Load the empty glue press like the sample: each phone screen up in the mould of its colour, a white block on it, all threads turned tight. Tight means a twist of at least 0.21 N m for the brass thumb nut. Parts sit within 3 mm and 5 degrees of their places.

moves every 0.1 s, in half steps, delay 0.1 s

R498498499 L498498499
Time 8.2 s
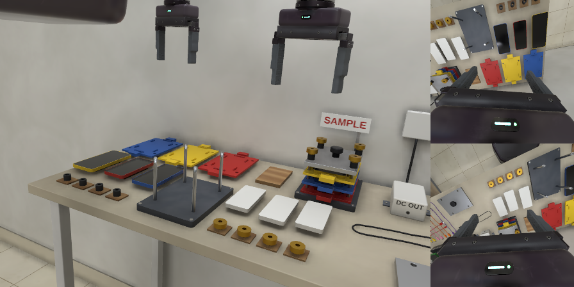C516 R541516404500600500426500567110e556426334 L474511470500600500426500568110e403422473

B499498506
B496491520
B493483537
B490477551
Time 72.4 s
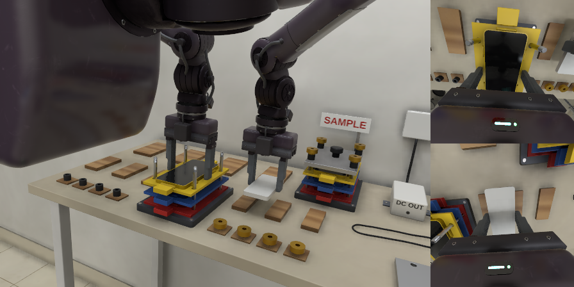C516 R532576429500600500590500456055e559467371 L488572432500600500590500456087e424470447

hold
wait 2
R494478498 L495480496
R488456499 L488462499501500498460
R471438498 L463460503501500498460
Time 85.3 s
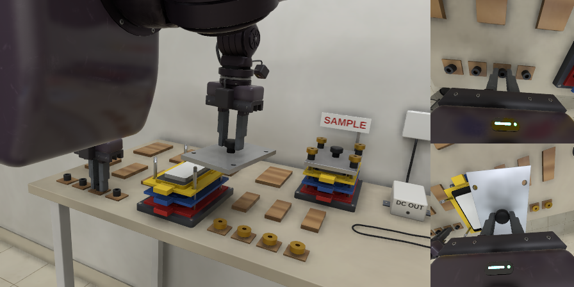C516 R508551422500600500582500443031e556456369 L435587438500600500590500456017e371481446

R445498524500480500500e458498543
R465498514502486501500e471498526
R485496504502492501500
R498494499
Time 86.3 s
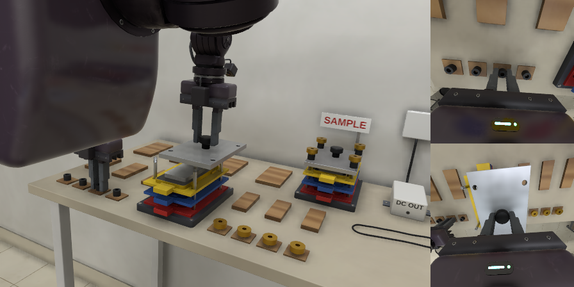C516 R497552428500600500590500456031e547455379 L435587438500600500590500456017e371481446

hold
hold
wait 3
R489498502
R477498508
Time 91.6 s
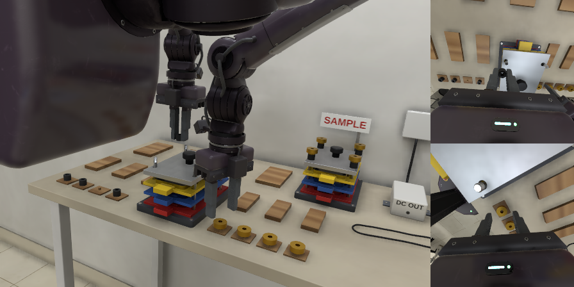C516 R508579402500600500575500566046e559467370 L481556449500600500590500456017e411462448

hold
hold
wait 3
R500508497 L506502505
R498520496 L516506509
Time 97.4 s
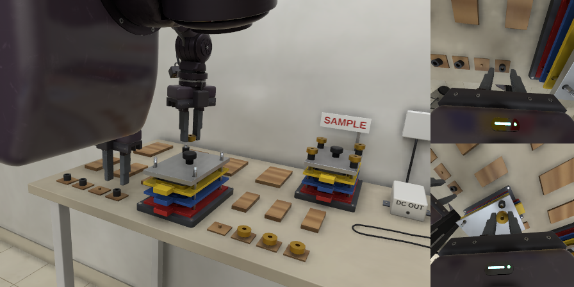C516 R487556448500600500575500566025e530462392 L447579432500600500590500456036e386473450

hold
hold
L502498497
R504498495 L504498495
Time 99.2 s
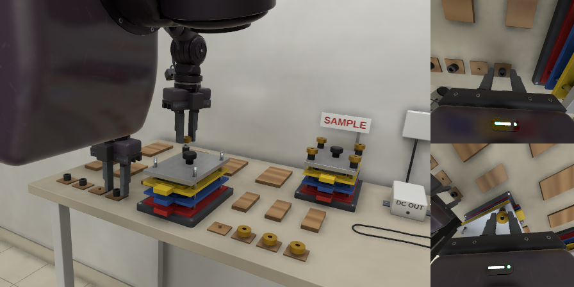C516 R484558452500600500575500566025e526463395 L447586432500600500590500456036e387477451

R502510497
R501506498 L501498498
hold
hold
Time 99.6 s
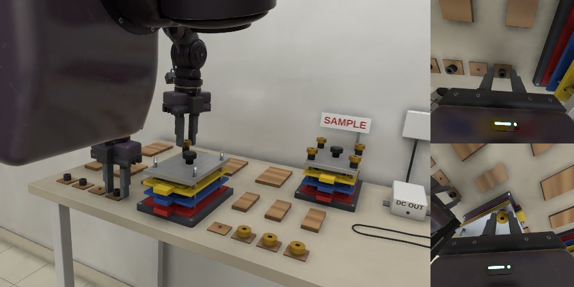C516 R484560452500600500575500566025e526465395 L447587432500600500590500456036e388478451

L500498497500500500464
hold
hold
hold
hold
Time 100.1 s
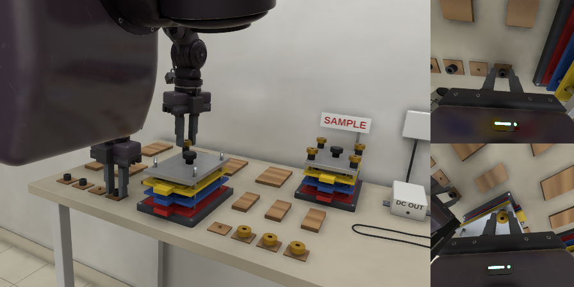C516 R484560452500600500575500566025e526465395 L447587432500600500590500456021e387478451

hold
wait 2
R500500497500502500515
hold
R500500497500502500500
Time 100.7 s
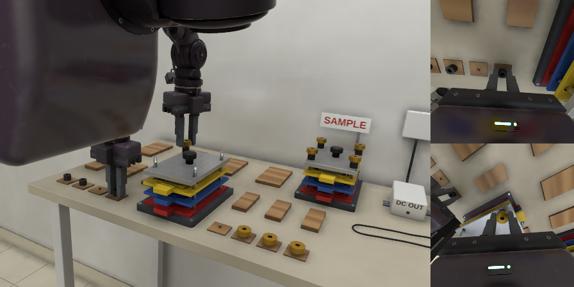C516 R484560452500600500576500566025e526465395 L447587432500600500590500456017e387478451

L501500498
R502498497500502500500
R502494497
R502478494
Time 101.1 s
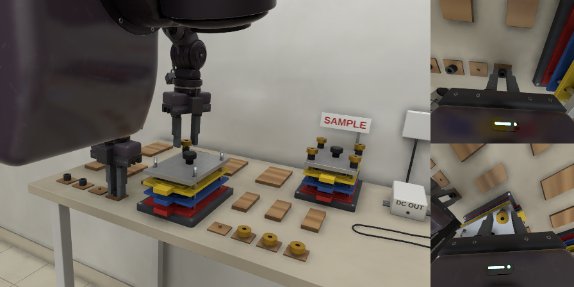C516 R484561452500600500576500565040e526465395 L447587432500600500590500456017e387478451

R507464488500500500506
R520464467
R535474443 L501496496
R548492426e571482455 L501480496
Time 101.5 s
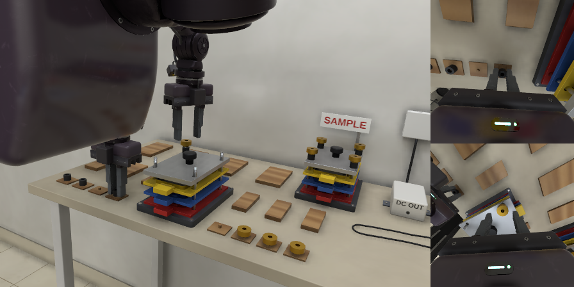C516 R486555449500600500577500564046e529461392 L447587432500600500590500456017e387478451

R555508413 L504460498e495476496
R554516411500498500500 L509442494e498464496
R553520412 L520428487e508462496
R553522412 L540422477e531460498
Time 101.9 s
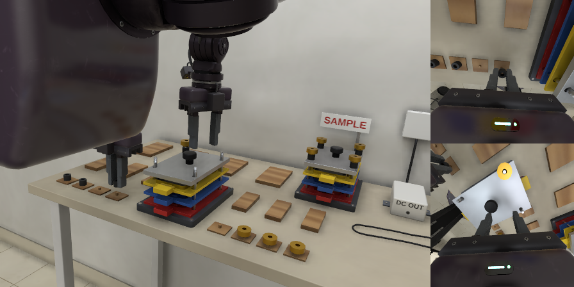C516 R497556431500600500576500565046e546459381 L448579432500600500590500456017e386473450

R554524411 L557426470e553458499
R555526413 L561434468
R553532415500498500500 L557442470500500500500
R546542422 L541458475
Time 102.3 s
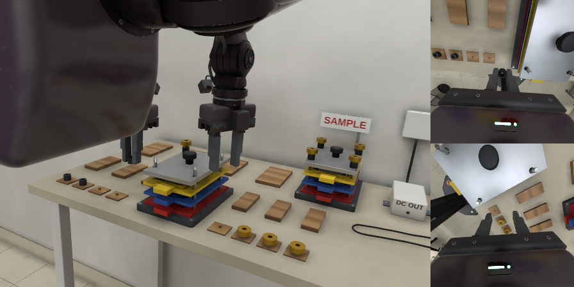C516 R510561412500600500576500565046e560461367 L459563426500600500590500456017e396464449

R539552431 L525472484e528476493
R526556455 L510486493e515480494
R514552475 L501496498
R504540491
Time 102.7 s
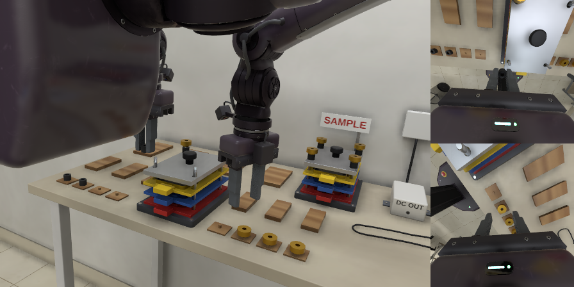C516 R519572397500600501575500566046e568467355 L465556422500600500590500456017e402459448

R500528497e501532506
R497516498e503528502
hold
hold
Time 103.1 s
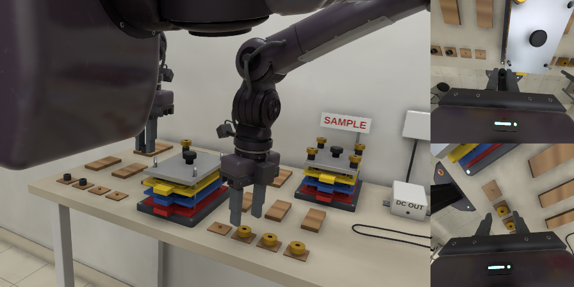C516 R519579396500600500575500566046e569474355 L465556423500600500590500456017e402459448

R498498499
hold
hold
R497498500 L497498500
R496498502
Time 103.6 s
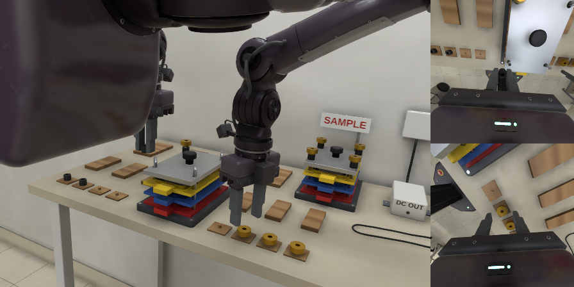C516 R519579396500600500575500566046e569474355 L465556423500600500590500456017e402459448

L496500499
hold
hold
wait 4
R498510499 L512502501
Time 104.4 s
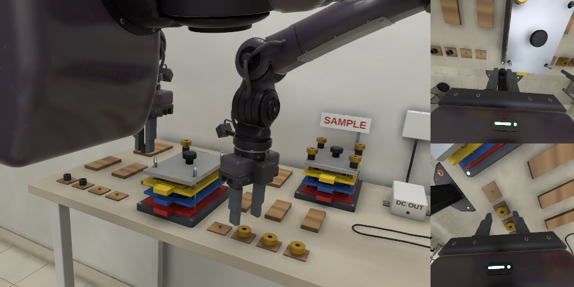C516 R519579397500600500575500566046e569473356 L465556423500600500590500456017e402459448

R498520499 L523504502
R498526499 L525506504
R500526497 L520506503
R500522497 L509508502
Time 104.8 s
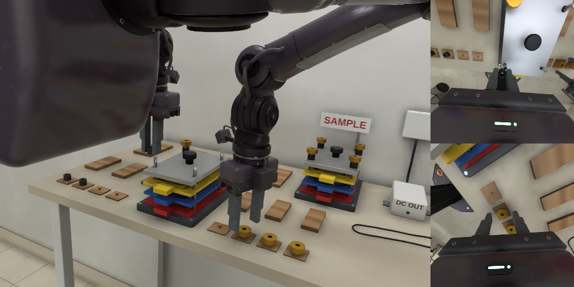C516 R519583397500600500575500566046e568476357 L469557424500600500590500456017e406460448

R497516498 L500510497
R496508499 L497516498
L497520500
L497522500
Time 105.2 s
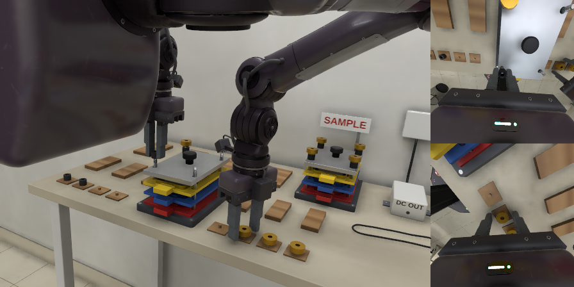C516 R519587396500600500575500566046e568478358 L471560424500600500590500456017e408461448

L498522499
L500516497
R500500500500500500460
R500500500500500500460
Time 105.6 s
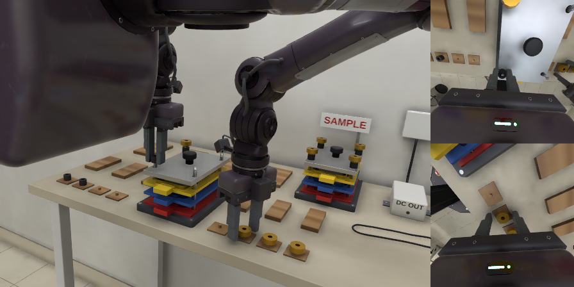C516 R519587396500600500575500566046e568478358 L471563424500600500590500456017e408463449

R498498499500500500460 L498500499
hold
hold
R498498499500500500469
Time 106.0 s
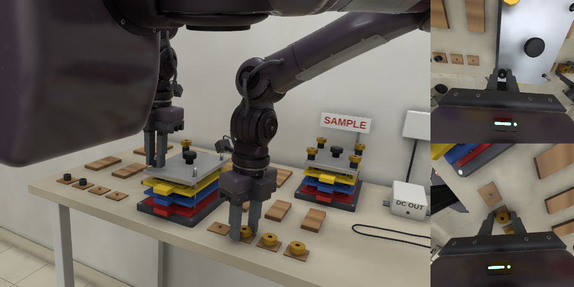C516 R519587396500600500575500566031e568478358 L471565424500600500590500456017e409464449

hold
hold
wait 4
L498500499500502500513
L498500499500504500500
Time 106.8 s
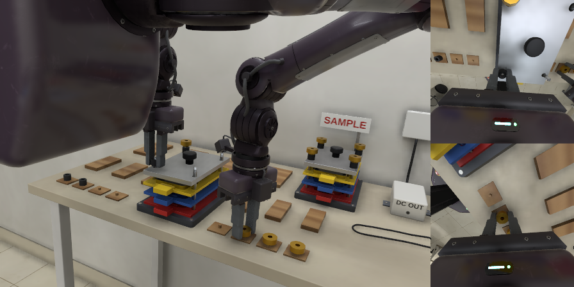C516 R519587396500600500575500566025e568478358 L471564424500600500590500456017e409464449

hold
R498496499
R498480499 L498498499500502500500
R498462499 L498494499
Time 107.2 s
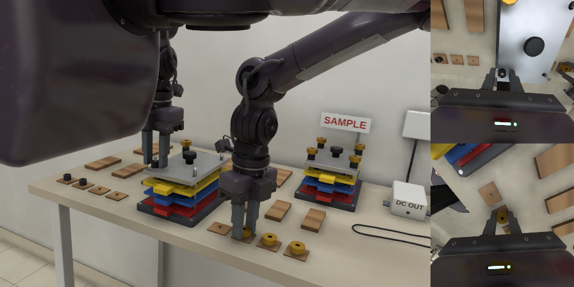C516 R519587396500600500575500566025e568478358 L471565424500600500589500454030e409464449

R496442502 L496480499
R490426503 L489464502
R476416509 L470460510
R461414519e476452525 L448468519500500500506
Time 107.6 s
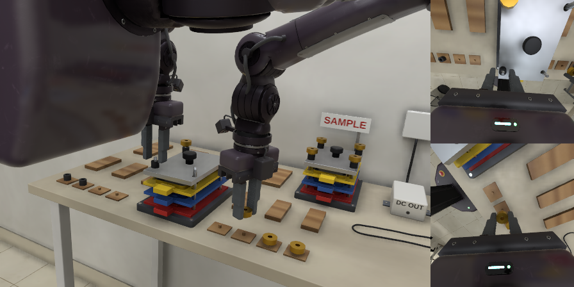C516 R518575397500600501575500566025e569472355 L470560424500600500589500454030e407462449

R442426531 L427490528500498500500e420492497
R426442539 L411512536e409504495
R417464545e438460576 L408524536
R414482548e429466579 L411530536
